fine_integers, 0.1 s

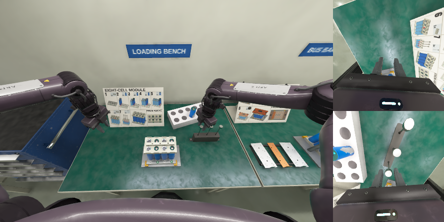R 520 -189 170, 0 0 -100, -87 -48 0, 31. L 446 357 226, 0 0 -100, 96 -27 0, 31. Base. Camera 135 5 738, 66 3 -75, 5 -100 0
52001,-18929,17004,27067,-15944,-29,3055,44638,35743,22618,25042,18934,-31,3054,0,0,0

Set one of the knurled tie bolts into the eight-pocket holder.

52047,-18926,17024,27066,-15951,-29,0,44652,35746,22613,25040,18931,-11,3054,21,-12,-2
